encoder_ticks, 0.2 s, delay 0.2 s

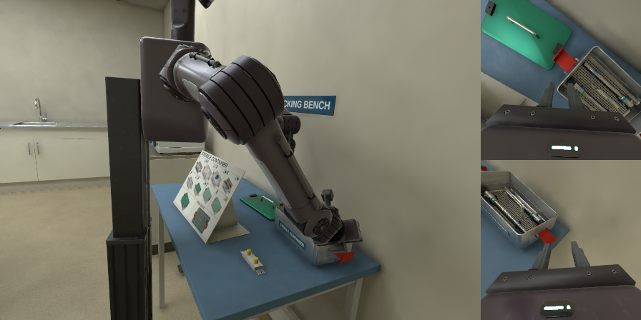R joints 57 76 -107 101 14 5 -142, 515 -276 152, 69 50 -52, 72 -56 42, 41. L joints 95 15 -120 96 -71 -8 36, 461 97 164, 13 20 -97, 71 -70 -5, 26. Torso joints 916. Base. Camera 84 -856 506, 19 96 -22, 98 -18 6
2691,2908,834,3193,2202,2110,434,41,3124,2215,682,3139,1240,1958,2456,26,916,0,0,2048

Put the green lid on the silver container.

2727,2809,848,3046,2159,2253,388,41,3159,2280,609,3260,1280,1829,2227,26,916,0,0,2048
